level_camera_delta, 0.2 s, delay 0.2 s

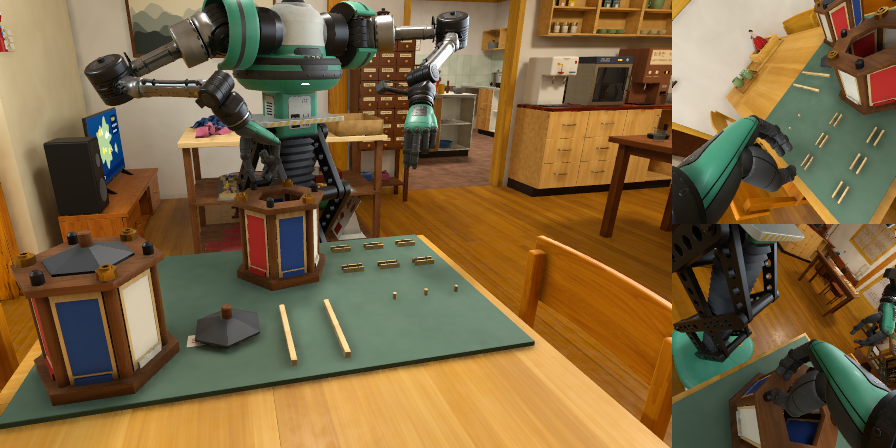R -180 241 1015, -1 100 -2, 73 2 68, 20, tips 16 30 124, 24 64 125, 6 64 125, -10 40 66, -21 39 59. L 183 219 1056, 0 100 -1, 19 0 98, 20, tips 15 -29 125, 24 -64 126, 6 -64 125, -10 -40 66, -22 -39 60. Base. Camera 468, 0 34 94, 100 0 0

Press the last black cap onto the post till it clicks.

R501501498501500499501t497500501i500500500m500501500r500501500l500500500 L500501498500500500501t501500500m499499499r500499500l500500500 B500500500
